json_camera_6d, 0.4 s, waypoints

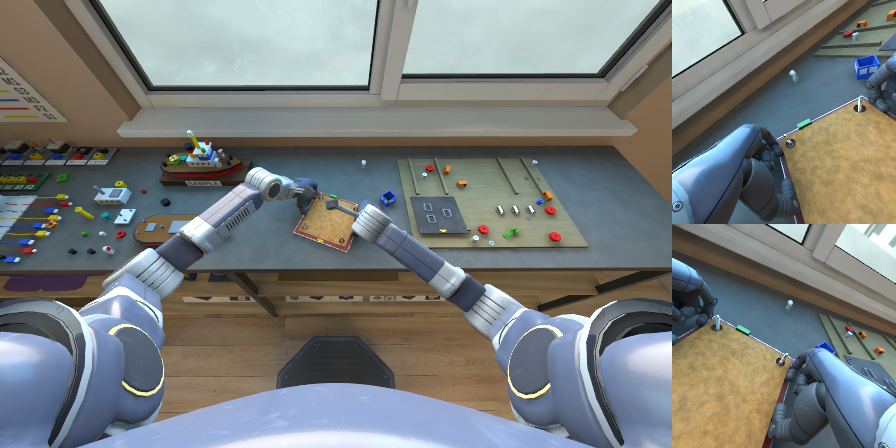R 70 -1 744, -18 45 87, 38 -79 49, 21, tips 17 22 107, 17 72 108, 6 44 74, -10 40 66, -22 39 60. L -83 -65 784, 19 58 79, -34 80 -50, 20, tips 17 -22 106, 17 -72 108, 6 -43 74, -10 -40 66, -21 -39 60. Base. Head 0 57. Camera 631, 0 -54 -84
{"right": {"position": [0.070, -0.001, 0.744], "rotation": [-0.906, -0.423, 0.030, 0.383, -0.785, 0.487], "gripper": 0.021, "thumb": [0.017, 0.022, 0.107], "index": [0.017, 0.072, 0.108], "middle": [0.006, 0.044, 0.074], "ring": [-0.010, 0.040, 0.066], "little": [-0.022, 0.039, 0.060]}, "left": {"position": [-0.083, -0.065, 0.784], "rotation": [0.920, 0.175, -0.350, -0.341, 0.797, -0.498], "gripper": 0.020, "thumb": [0.017, -0.022, 0.106], "index": [0.017, -0.072, 0.108], "middle": [0.006, -0.043, 0.074], "ring": [-0.010, -0.040, 0.066], "little": [-0.021, -0.039, 0.060]}, "base": [0.000, 0.000, 0.000], "head": [0.000, 1.000]}

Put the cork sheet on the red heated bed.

{"right": {"position": [0.070, -0.001, 0.745], "rotation": [-0.905, -0.424, 0.031, 0.384, -0.785, 0.487], "gripper": 0.019, "thumb": [0.020, 0.024, 0.107], "index": [0.017, 0.072, 0.108], "middle": [0.006, 0.044, 0.074], "ring": [-0.010, 0.040, 0.066], "little": [-0.021, 0.039, 0.060]}, "left": {"position": [-0.083, -0.065, 0.785], "rotation": [0.920, 0.175, -0.350, -0.341, 0.797, -0.499], "gripper": 0.022, "thumb": [0.021, -0.021, 0.106], "index": [0.016, -0.071, 0.108], "middle": [0.006, -0.043, 0.075], "ring": [-0.010, -0.041, 0.067], "little": [-0.021, -0.038, 0.059]}, "base": [0.000, 0.000, 0.000], "head": [0.000, 1.000]}
